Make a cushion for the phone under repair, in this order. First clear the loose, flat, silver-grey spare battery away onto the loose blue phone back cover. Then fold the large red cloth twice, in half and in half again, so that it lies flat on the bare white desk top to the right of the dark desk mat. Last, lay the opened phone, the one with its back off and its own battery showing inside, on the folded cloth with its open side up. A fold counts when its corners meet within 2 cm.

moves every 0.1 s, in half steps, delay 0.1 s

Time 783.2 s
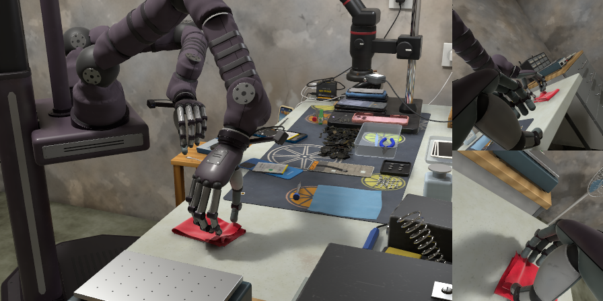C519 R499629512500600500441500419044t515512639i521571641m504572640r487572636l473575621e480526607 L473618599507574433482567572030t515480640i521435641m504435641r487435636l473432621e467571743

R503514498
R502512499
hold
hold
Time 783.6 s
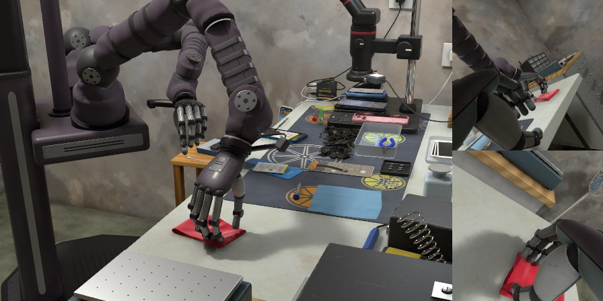C519 R500632511500600500441500419044t515513639i521571641m504572640r487572636l473575621e481528607 L473618599507574433482567572030t515480640i521435641m504435641r487435636l473432621e467571743

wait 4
R500496500
hold
hold
hold
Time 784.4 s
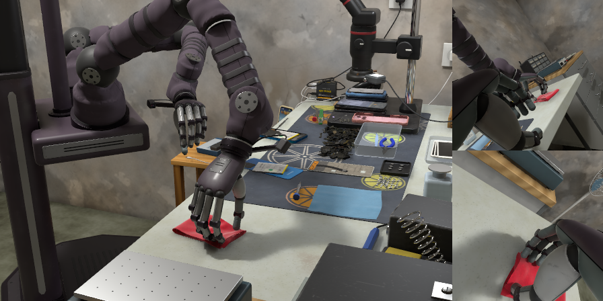C519 R500632511500600500441500419044t515513639i521571641m504572640r487572636l473575621e481528607 L473618599507574433482567572030t515480640i521435641m504435641r487435636l473432621e467571743

R497484502
R496468505500498500500
R492454516498492501500
R486448528495486504500
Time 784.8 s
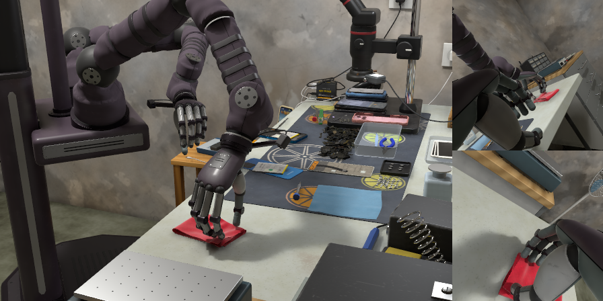C519 R500629511500600500442500419044t515513639i521571641m504572640r487572636l473575621e481527607 L473618599507574433482567572030t515480640i521435641m504435641r487435636l473432621e467571743

R482450536494482505500
R480456534494484505500
R485472523497490502500
hold
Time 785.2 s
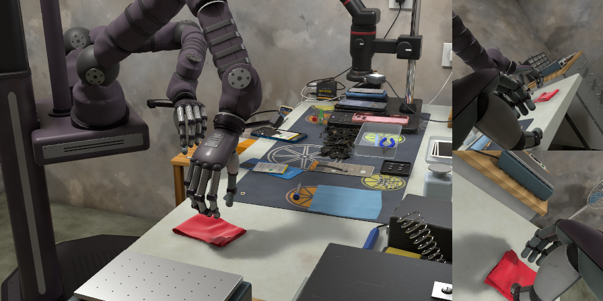C519 R497620517497600496450495413044t515513639i521571641m504572640r487572636l473575621e477517616 L473618599507574433482567572030t515480640i521435641m504435641r487435636l473432621e467571743

R495496504500498500500
hold
hold
R501494512500492500500t500494500i500506500m500506500r500506500l500506500e491488504 L505498521
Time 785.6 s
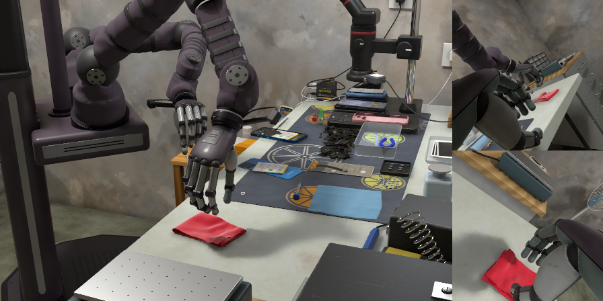C519 R496620518497600496451495413044t515513639i521571641m504572640r487572636l473575621e476516617 L473618599507574433482567572030t515480640i521435641m504435641r487435636l473432621e467571743

R503490525500482500500t500482500i500518500m500517500r500518500l500514499 L515500544
R508484541502470499500t501480501i500522500m500519501r500518501l500522500 L528502576500498497500
R510480555502464499500t500484500m500516500r500516500 L535504596500498497500
R511480562503458500500 L543504612500496497500
